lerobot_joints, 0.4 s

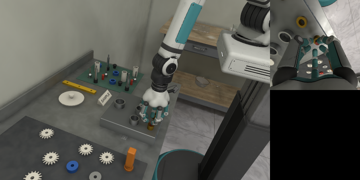R joints -43 47 121 0 12 -43, 362 279 101, 0 0 -100, 7 100 0, 27, tips 0 -21 146, 21 -7 147, 13 18 147, -13 17 146, -21 -7 146. Torso joints 862. Base. Camera 329 923 638, 15 -82 -54, -95 -27 15
{"j1.pos": -42.6, "j2.pos": 47.1, "j3.pos": 120.7, "j4.pos": -0.3, "j5.pos": 12.0, "j6.pos": -43.1, "grip.pos": 17, "thumb_x.pos": 0.0, "thumb_y.pos": -20.9, "thumb_z.pos": 146.5, "index_x.pos": 20.9, "index_y.pos": -6.6, "index_z.pos": 146.8, "middle_x.pos": 12.7, "middle_y.pos": 17.8, "middle_z.pos": 146.7, "ring_x.pos": -12.7, "ring_y.pos": 17.3, "ring_z.pos": 146.4, "little_x.pos": -20.5, "little_y.pos": -6.6, "little_z.pos": 146.3, "t1.pos": 861.9, "forward.pos": 0.0, "left.pos": 0.0, "turn_left.pos": 0.0}

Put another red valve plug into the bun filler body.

{"j1.pos": -30.4, "j2.pos": 46.8, "j3.pos": 118.3, "j4.pos": 0.0, "j5.pos": 14.9, "j6.pos": -50.9, "grip.pos": 17, "thumb_x.pos": 0.0, "thumb_y.pos": -22.0, "thumb_z.pos": 146.4, "index_x.pos": 21.1, "index_y.pos": -6.7, "index_z.pos": 146.5, "middle_x.pos": 12.5, "middle_y.pos": 17.8, "middle_z.pos": 146.8, "ring_x.pos": -12.9, "ring_y.pos": 17.3, "ring_z.pos": 146.4, "little_x.pos": -20.3, "little_y.pos": -6.4, "little_z.pos": 146.3, "t1.pos": 861.9, "forward.pos": 0.0, "left.pos": 0.0, "turn_left.pos": 0.0}
